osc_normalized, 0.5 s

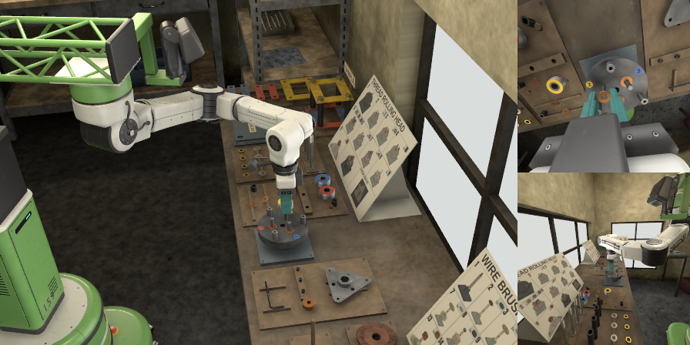R 739 119 924, 0 0 -100, 20 -98 0, 25. Base. Camera 944 -1156 1962, -17 80 -58, 98 18 -5

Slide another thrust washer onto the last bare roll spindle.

[0.002, 0.000, -0.045, 0.000, 0.000, 0.000, 1.00, 0.000, 0.000, 0.000]
